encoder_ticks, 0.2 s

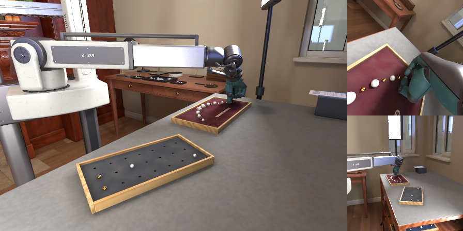R joints -53 88 230 31 -74 -68, 418 653 11, 2 -5 -100, -43 90 -5, 0, tips 17 35 104, 19 58 104, 7 34 78, -8 30 71, -17 31 63. Torso joints 601. Camera 998 -50 282, -77 53 -34, 57 82 -2
1444,3051,230,2405,1210,1277,0,17,35,104,19,58,104,7,34,78,-8,30,71,-17,31,63,601

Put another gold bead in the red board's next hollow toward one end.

1447,3066,225,2400,1203,1295,6,17,29,105,18,66,105,7,35,84,-9,30,75,-17,31,65,601
